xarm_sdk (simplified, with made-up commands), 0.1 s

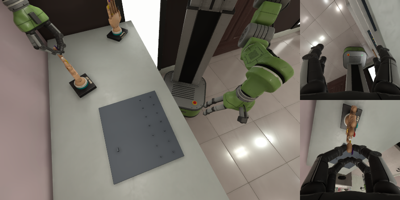R 534 -592 267, 10 28 -96, -95 32 0, 8, tips 19 -13 146, 18 11 146, -18 5 145, -18 -5 145. L 562 106 101, 0 0 -100, 0 -100 0, 126, tips 18 74 147, 18 -74 147, -18 -74 147, -18 74 147. Base. Camera 861 -134 638, -47 -13 -87, -24 97 -1
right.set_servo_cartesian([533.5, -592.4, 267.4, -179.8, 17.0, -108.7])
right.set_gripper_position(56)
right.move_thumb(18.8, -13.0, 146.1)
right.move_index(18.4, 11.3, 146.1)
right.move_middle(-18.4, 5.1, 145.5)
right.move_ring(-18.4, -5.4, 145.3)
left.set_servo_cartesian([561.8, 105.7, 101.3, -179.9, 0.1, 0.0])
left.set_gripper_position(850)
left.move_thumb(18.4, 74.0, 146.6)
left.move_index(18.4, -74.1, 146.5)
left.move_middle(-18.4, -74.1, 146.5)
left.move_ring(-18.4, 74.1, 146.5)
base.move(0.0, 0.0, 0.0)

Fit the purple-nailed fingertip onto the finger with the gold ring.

right.set_servo_cartesian([533.0, -590.9, 253.1, -179.2, 17.0, -109.1])
right.set_gripper_position(0)
right.move_thumb(18.8, 0.6, 140.3)
right.move_index(18.4, -8.2, 136.8)
right.move_middle(-18.4, -12.2, 135.8)
right.move_ring(-18.4, 11.2, 135.8)
left.set_servo_cartesian([561.7, 105.6, 101.4, -179.9, 0.0, 0.0])
base.move(-0.1, -0.1, 0.0)
